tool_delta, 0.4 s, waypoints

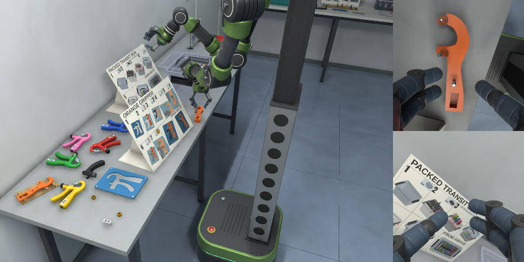R -233 624 1680, -76 45 47, 0 -72 69, 24, tips 0 -21 146, 12 20 147, -12 20 147. L 47 969 1645, 0 100 0, 98 0 -20, 38, tips 0 28 145, 12 -27 147, -12 -27 147. Base. Camera 1035, 1 57 82, 100 -3 0

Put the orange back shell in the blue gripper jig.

R500500500500500500501t500500500i500500500m500500500 L495495517501500501488t500491499i500508499m500508499 B500500500
